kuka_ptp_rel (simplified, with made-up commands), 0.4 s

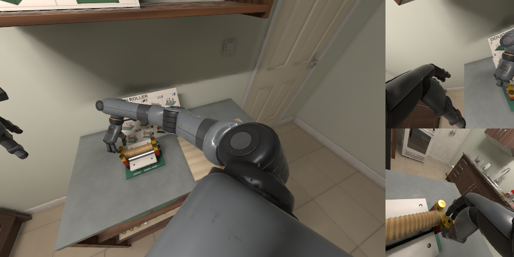R joints 59 28 -43 45 95 -84 -87, 648 -149 134, 0 1 -100, -23 97 1, 29, tips 17 24 123, 26 69 125, 6 70 125, -13 40 67. L joints 92 57 -67 92 -107 79 -124, 604 58 431, 0 0 -100, -100 0 0, 96, tips 17 13 122, 29 -106 123, 6 -107 125, -18 -107 121. Torso joints 756. Base. Head -53 47. Camera 98 -64 711, 41 -54 -73, -80 -61 0

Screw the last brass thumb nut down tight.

R: PTP_REL {A1 -2.84, A2 2.55, A3 0.48, A4 6.48, A5 -0.88, A6 2.88, A7 5.74}
R: GRIP(15.8)
R: SET_thumb({thumb_x 0.8, thumb_y 9.6, thumb_z 0.0})
R: SET_index({index_x -0.6, index_y -5.7, index_z 0.0})
R: SET_middle({middle_x 0.0, middle_y -9.9, middle_z 0.0})
L: PTP_REL {A1 0.17, A2 -0.10, A3 0.00, A4 0.18, A5 -0.06, A6 0.21, A7 0.25}
